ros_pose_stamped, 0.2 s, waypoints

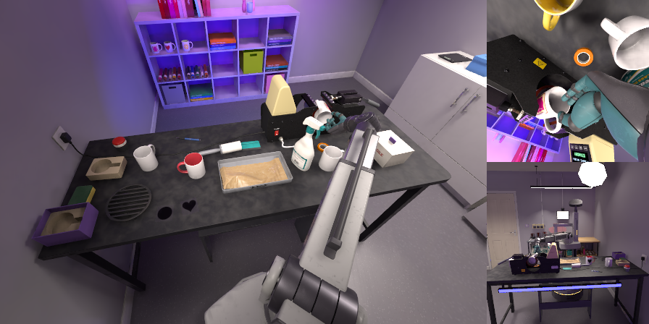R 654 -505 180, 99 -11 0, 1 11 -99, 22, tips 15 29 122, 23 66 123, 6 66 123, -9 31 78, -19 32 70. Base. Camera 28 145 757, 63 -21 -75, -32 -95 0
pose: {position: {x: 0.6538, y: -0.5050, z: 0.1800}, orientation: {x: -0.443, y: 0.551, z: -0.501, w: 0.499}}
gripper: {position: 0.0215}
thumb: {thumb_x: 0.0154, thumb_y: 0.0294, thumb_z: 0.1222}
index: {index_x: 0.0235, index_y: 0.0657, index_z: 0.1230}
middle: {middle_x: 0.0063, middle_y: 0.0663, middle_z: 0.1228}
ring: {ring_x: -0.0091, ring_y: 0.0313, ring_z: 0.0784}
little: {little_x: -0.0186, little_y: 0.0323, little_z: 0.0705}
base: {forward: 0.0000, left: 0.0000, turn_left: 0.000}

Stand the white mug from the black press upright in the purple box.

pose: {position: {x: 0.6935, y: -0.5129, z: 0.1800}, orientation: {x: -0.443, y: 0.551, z: -0.501, w: 0.499}}
thumb: {thumb_x: 0.0154, thumb_y: 0.0292, thumb_z: 0.1222}
index: {index_x: 0.0235, index_y: 0.0647, index_z: 0.1230}
middle: {middle_x: 0.0063, middle_y: 0.0653, middle_z: 0.1228}
ring: {ring_x: -0.0089, ring_y: 0.0312, ring_z: 0.0779}
little: {little_x: -0.0180, little_y: 0.0323, little_z: 0.0710}
base: {forward: -0.0002, left: -0.0006, turn_left: 0.000}
